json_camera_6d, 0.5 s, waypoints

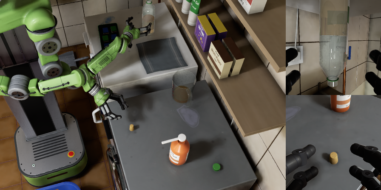R -107 81 1585, 72 65 25, -46 72 -53, 49, tips 18 -32 147, 18 32 147, -18 32 147, -18 -32 147. L -15 -410 1904, 42 -59 69, -90 -35 25, 102, tips 19 59 147, 18 -59 147, -18 -59 147, -18 58 147. Camera 1449, 1 -59 -81
{"right": {"position": [-0.107, 0.081, 1.585], "rotation": [0.516, -0.266, -0.814, -0.461, 0.715, -0.526], "gripper": 0.049, "thumb": [0.018, -0.032, 0.147], "index": [0.018, 0.032, 0.147], "middle": [-0.018, 0.032, 0.147], "ring": [-0.018, -0.032, 0.147]}, "left": {"position": [-0.015, -0.410, 1.904], "rotation": [-0.098, 0.730, 0.677, -0.903, -0.351, 0.248], "gripper": 0.102, "thumb": [0.019, 0.059, 0.147], "index": [0.018, -0.059, 0.147], "middle": [-0.018, -0.059, 0.147], "ring": [-0.018, 0.058, 0.147]}}

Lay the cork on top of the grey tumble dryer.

{"done": true}
